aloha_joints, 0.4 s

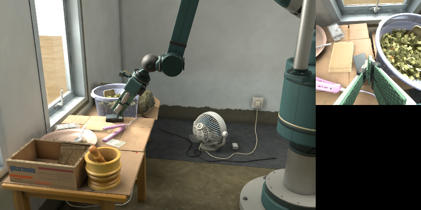R joints -49 56 166 -7 56 -167, 643 657 54, 45 36 -82, 62 -78 0, 0. Torso joints 17. Camera -703 1375 642, 76 -54 -35, -58 -81 0
[-0.856, 0.985, 2.893, -0.128, 0.974, -2.923, 0.00, 0.017]

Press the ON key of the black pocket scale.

[-0.857, 0.976, 2.888, -0.128, 0.974, -2.921, 0.00, 0.016]
